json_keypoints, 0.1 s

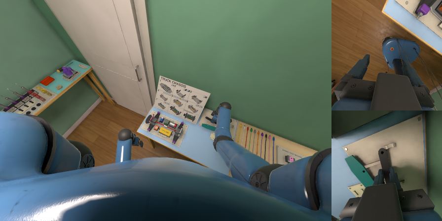R 540 -359 846, 0 0 -100, 88 -48 0, 19. L 255 250 904, 0 0 -100, 0 -100 0, 94. Base. Camera 96 7 1727, 49 5 -87, 11 -99 0
{"right": {"points": [540.5, -359.6, 965.6, 523.0, -349.9, 845.7, 557.1, -368.6, 845.5]}, "left": {"points": [255.2, 249.9, 1023.7, 255.3, 192.9, 903.7, 255.3, 306.9, 903.7]}, "base": [0.0, 0.0, 0.000]}

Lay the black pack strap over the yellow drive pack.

{"right": {"points": [539.9, -359.6, 967.9, 530.7, -354.4, 848.0, 548.5, -364.2, 847.9]}, "left": {"points": [255.1, 249.8, 1023.7, 255.3, 192.8, 903.7, 255.3, 306.8, 903.7]}, "base": [0.1, 0.1, 0.000]}
